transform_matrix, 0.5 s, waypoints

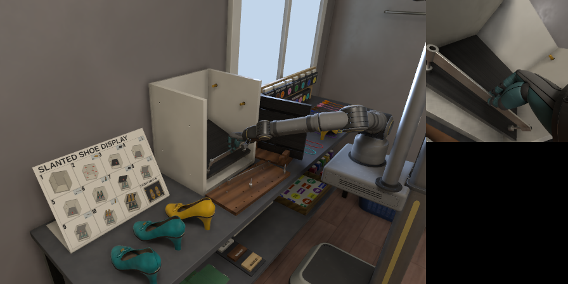R 534 343 146, 32 -2 -95, 94 -14 32, 0, tips 13 31 105, 21 42 105, 5 44 105. Base. Camera -153 1293 773, 57 -69 -45, -76 -65 2
matrix: 0.138 0.937 0.320 0.534 0.990 -0.137 -0.025 0.343 0.021 0.320 -0.947 0.146; gripper: 0.000; thumb: 0.013 0.031 0.105; index: 0.021 0.042 0.105; middle: 0.005 0.044 0.105
base: 0.000 0.000 0.000

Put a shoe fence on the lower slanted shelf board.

matrix: 0.138 0.937 0.320 0.541 0.990 -0.138 -0.024 0.343 0.021 0.320 -0.947 0.124; thumb: 0.018 0.050 0.097; index: 0.018 0.034 0.103; middle: 0.005 0.037 0.101
